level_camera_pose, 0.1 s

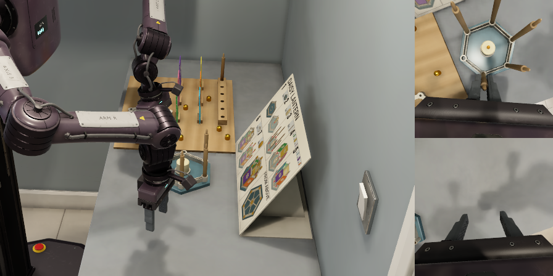R -81 1028 1147, -1 100 0, -37 0 -93, 64. L -89 1009 1482, 23 97 -11, -44 0 -90, 11. Base. Camera 1123, 2 57 82, 100 -4 0
R480757537499600500463500407064 L478752620523597489456500410011 B500500500

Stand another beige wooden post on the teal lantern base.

L478754620523597489456500410000
